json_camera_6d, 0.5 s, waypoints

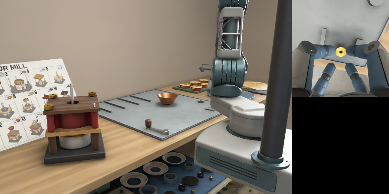R 357 4 1283, 0 97 26, 97 -7 24, 38, tips 0 -29 158, 29 0 158, 0 28 158, -29 0 158. Base. Camera 397, 0 -97 -26
{"arm": {"position": [0.357, 0.004, 1.283], "rotation": [-0.247, -0.247, 0.937, 0.969, -0.065, 0.238], "gripper": 0.038, "thumb": [0.000, -0.029, 0.158], "index": [0.029, 0.000, 0.158], "middle": [0.000, 0.028, 0.158], "ring": [-0.029, 0.000, 0.158]}, "base": [0.000, 0.000, 0.000]}

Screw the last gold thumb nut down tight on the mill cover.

{"arm": {"position": [0.358, 0.043, 1.294], "rotation": [-0.249, -0.247, 0.937, 0.969, -0.066, 0.240], "gripper": 0.038, "thumb": [0.000, -0.029, 0.158], "index": [0.030, 0.000, 0.157], "middle": [0.000, 0.028, 0.158], "ring": [-0.028, 0.000, 0.158]}, "base": [0.000, 0.000, 0.000]}
